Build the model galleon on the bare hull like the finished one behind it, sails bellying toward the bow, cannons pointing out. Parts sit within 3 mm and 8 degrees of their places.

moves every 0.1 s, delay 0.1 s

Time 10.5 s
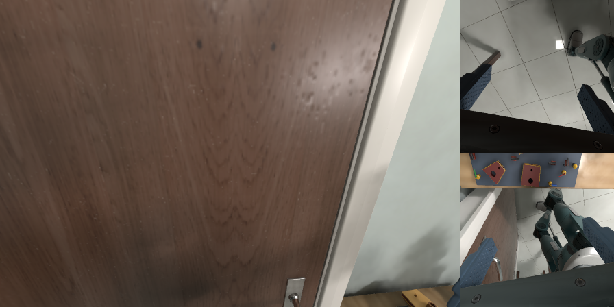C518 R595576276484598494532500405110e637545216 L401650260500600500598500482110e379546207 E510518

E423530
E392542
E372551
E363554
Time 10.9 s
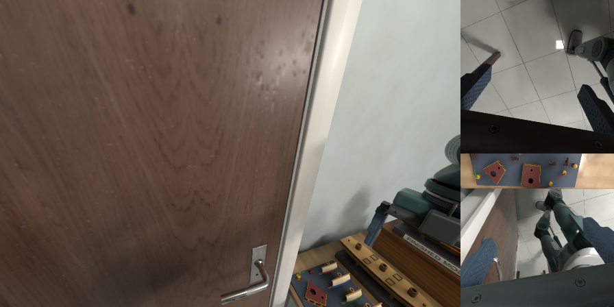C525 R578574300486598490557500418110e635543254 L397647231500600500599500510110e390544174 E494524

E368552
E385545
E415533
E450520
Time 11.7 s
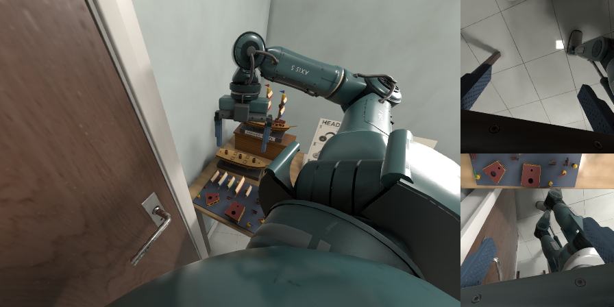C541 R510568334496598483598500478110e583537340 L424642161500600500566500575110e458538114 E451541

hold
hold
R497509502501498500460
R493520504501496500460
R488533506502494500462
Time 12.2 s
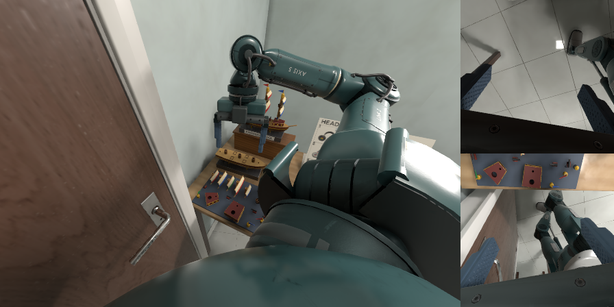C542 R509571335497599484598500481100e582537340 L424642160500600500566500575110e458538114 E451541

R484543508503493500500
R482548509504492500500e485496510
R482548510504492500500e480500512
R482549510503491500500
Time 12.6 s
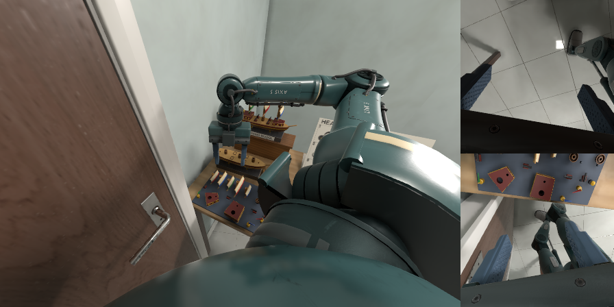C542 R501590339499599488600500492067e578535343 L424642160500600500566500575110e458538114 E451541

R481548510504491501500
R481549510504492501500
R481548510504492501500
R481549511504491501500e470513512
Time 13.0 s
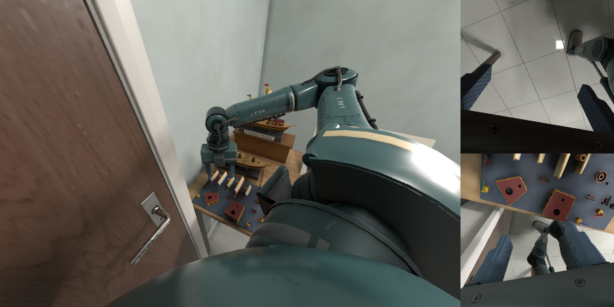C542 R493611343501600493600500505067e566535349 L424641160500600500566500575110e458538114 E451541

R481549510504491501500e469519511
R482548510503492501500e468516508
R482545509503493502500e468513506
R487536506503495502500
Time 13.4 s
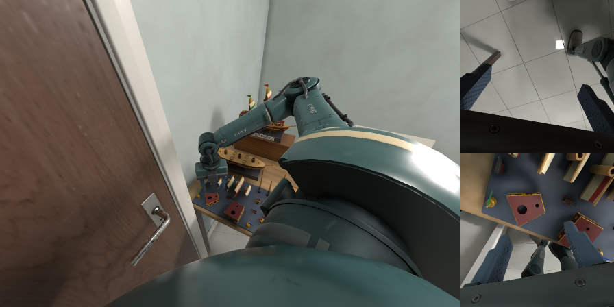C542 R485633348500600498598500518067e552541354 L424642160500600500566500575110e458538114 E451541

R494525504502497501500
R498512502
hold
hold
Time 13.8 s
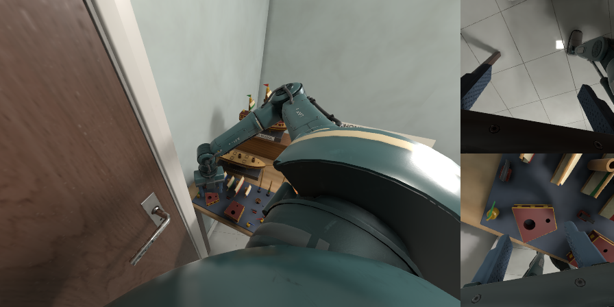C542 R482642349499600500598501522067e544545355 L424642160500600500566500575110e458538114 E451541

hold
R500510500
R499521501
R499525500
R500522500
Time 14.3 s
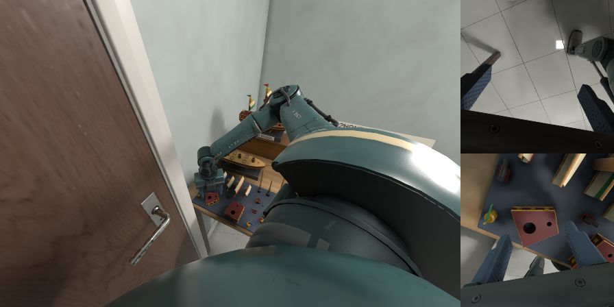C542 R482647349499600500598501522067e542548355 L424642160500600500566500575110e458538114 E451541

R500515500
R500507500
R500503500
hold
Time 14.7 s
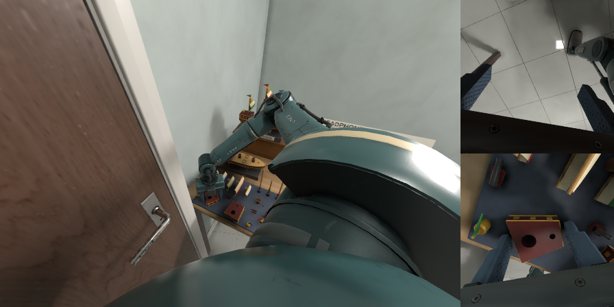C542 R482654349499600500598501522067e540551354 L424642160500600500566500575110e458538114 E451541

hold
R500499500500500500483
hold
R500500500
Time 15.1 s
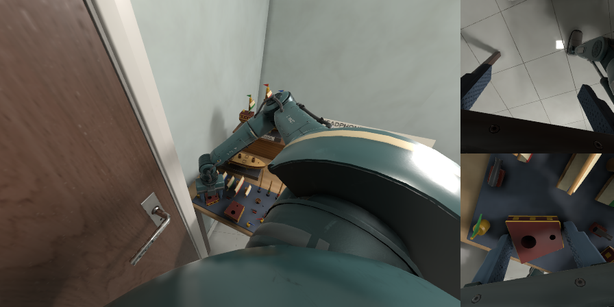C542 R482654349499600500598501522062e540551354 L424642160500600500566500575110e458538114 E451541

hold
hold
R500500500500500501494
hold
R500501500500500500500
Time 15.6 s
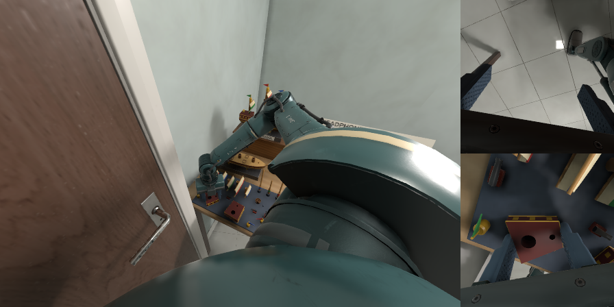C542 R482654349499600500598501522054e540551354 L424642160500600500566500575110e458538114 E451541

hold
R500499500
R500493500
R500484501500501500500
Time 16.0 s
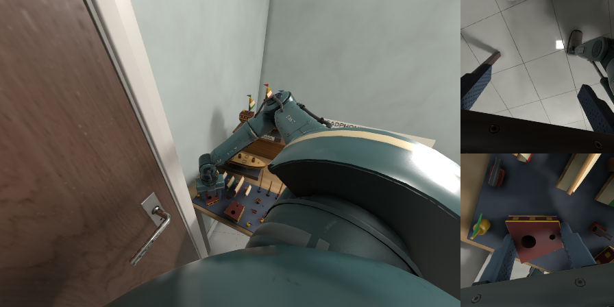C542 R482654349499600500598501522054e540551354 L424642160500600500566500575110e458538114 E451541

R500472501500504500500
R503463502500508500500
R514465511500511500500
R526472521500512500500
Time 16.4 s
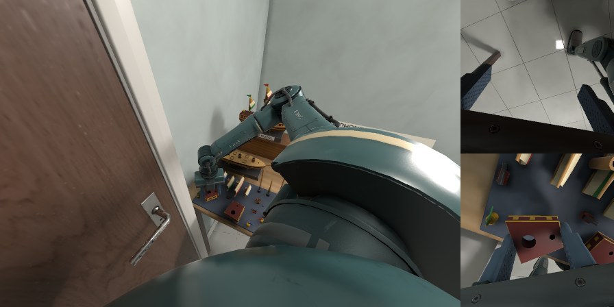C542 R483642350499600500599501515054e546546354 L424642160500600500566500575110e458538114 E451541

R534481527500512500500
R538488531500512499500
R539492532500511499500
R539492532500512500500
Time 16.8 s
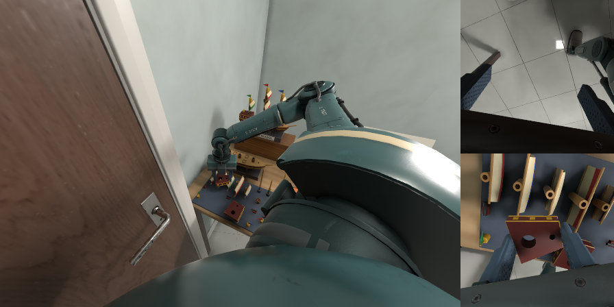C542 R497633361499600501600501497054e563543351 L424642160500600500566500575110e458538114 E451541

R539492531500512500500
R540492533500512500500
R539492533500512500500
R539491532500512499500
